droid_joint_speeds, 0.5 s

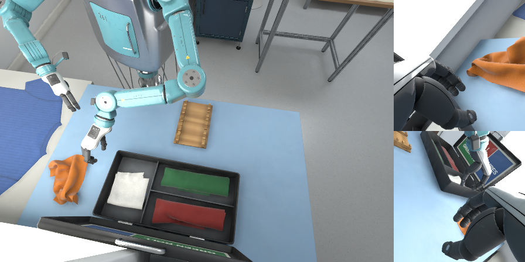R joints 60 38 -76 110 55 -43 9, 442 -21 978, 10 18 -98, 46 86 21, 39, tips 15 20 124, 21 74 126, 4 74 126. L joints 62 44 -78 102 20 -62 72, 565 200 963, 21 0 -98, -98 -1 -21, 38, tips 15 -21 124, 21 -73 125, 4 -75 125. Torso joints 391. Base. Camera 647 639 1683, -42 -19 -89, -47 88 3

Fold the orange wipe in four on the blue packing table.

[0.00, 0.00, 0.00, 0.00, 0.00, 0.00, 0.00, 0.59, 0.000, 0.000, 0.000, 0.000, 0.000, 0.000, 0.000, 0.000, 0.000, -0.06, -0.20, -0.08, -0.08, -0.14, 0.02, 0.04, 0.65, 0.000, -0.010, 0.000, 0.000, 0.005, 0.000, 0.000, 0.000, 0.000, 0.000, 0.000, 0.000, 0.000]
